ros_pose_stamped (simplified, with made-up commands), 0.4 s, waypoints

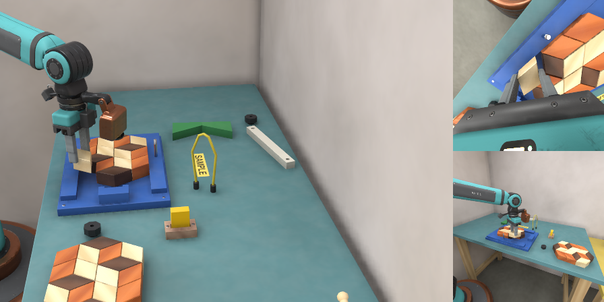R 340 -381 92, 0 0 -100, 71 70 0, 41. Base. Camera 111 -1746 757, 37 82 -44, 91 -41 0
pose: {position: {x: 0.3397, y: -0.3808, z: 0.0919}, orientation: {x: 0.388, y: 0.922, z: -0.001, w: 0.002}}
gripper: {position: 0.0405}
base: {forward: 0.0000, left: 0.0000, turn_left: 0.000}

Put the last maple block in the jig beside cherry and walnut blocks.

pose: {position: {x: 0.3472, y: -0.3886, z: 0.0639}, orientation: {x: 0.388, y: 0.922, z: -0.001, w: 0.002}}
gripper: {position: 0.0295}
base: {forward: 0.0002, left: -0.0001, turn_left: 0.000}
